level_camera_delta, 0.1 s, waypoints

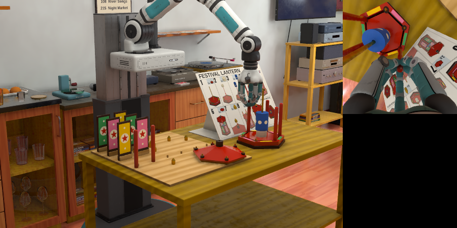R 336 446 2018, 1 100 0, -35 1 94, 9, tips 0 -12 146, 12 -4 146, 7 10 146, -7 10 146, -11 -3 147. Base. Camera 605, 0 24 97, 100 0 0

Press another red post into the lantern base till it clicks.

R498514502500500500502t500519487i472509478m483476478r517477479l529509477 B500499500
